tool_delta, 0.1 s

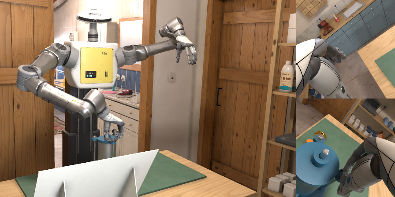R -145 442 1429, 0 100 0, 83 0 56, 0, tips 18 39 122, 19 64 124, 7 47 79, -11 44 70. L 202 73 1780, 0 100 0, -56 0 83, 104, tips 9 10 133, 25 -112 135, 7 -113 135, -11 -113 131. Base. Camera 626, 1 16 99, 100 -4 0

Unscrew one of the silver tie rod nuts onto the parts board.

R501500500500500488499t501509496i502491495m500500497r500500497 L500500500500500500500 B500500500
